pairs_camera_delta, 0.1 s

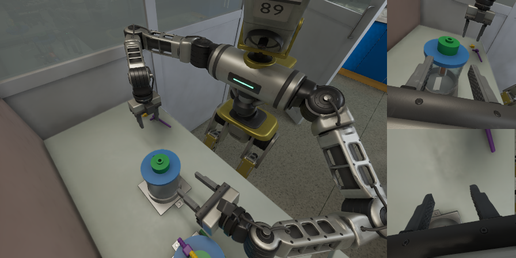R -184 -32 735, -4 66 75, 78 -45 43, 60. L -8 153 489, -71 -40 58, 69 -52 50, 58. Base. Camera 684, 4 -66 -75

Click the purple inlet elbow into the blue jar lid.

R: position x=-11 y=-23 z=+48 rotation rx=+0.5 ry=-8.9 rz=-10.2 | L: position x=+0 y=+0 z=+0 | base forward=+0 left=+0 turn_left=+0.0
